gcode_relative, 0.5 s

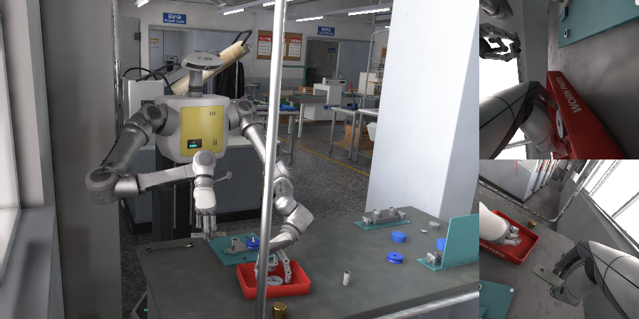R 599 -252 128, 0 0 -100, 87 -49 0, 17, tips 15 32 134, 26 65 135, 7 65 136, -11 46 60. L 786 -130 22, 67 -37 -64, 46 89 -4, 45, tips 12 -9 134, 16 -92 136, 7 -47 80, -11 -44 71. Camera 1575 -855 678, -78 57 -25, 58 81 4

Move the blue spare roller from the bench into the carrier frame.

T1 G91 G1 X0.0 Y0.0 Z0.0 A0.0 B0.0 C0.0 S2.0
T2 G91 G1 X7.8 Y37.8 Z55.6 A0.2 B0.1 C2.8 S45.3
